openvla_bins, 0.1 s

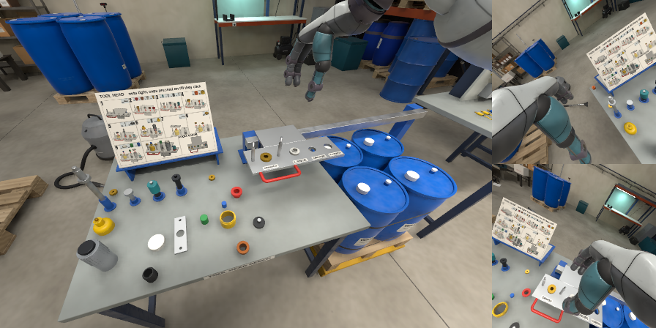R 139 -197 458, -15 73 66, -27 -68 69, 68, tips 21 14 153, 34 102 154, 9 102 154. L -649 -32 340, 0 72 70, 25 68 -69, 119, tips 21 14 152, 30 -130 154, 6 -130 154. Base. Head -14 44. Camera 647, 0 -72 -69

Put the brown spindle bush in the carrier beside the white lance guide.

128 128 128 128 128 128 145 128 128 128 128 128 128 128 128 128 128 128 128 128 128 128 255 128 128 128 128 128 128 128 128 128 115 140 128 128 128
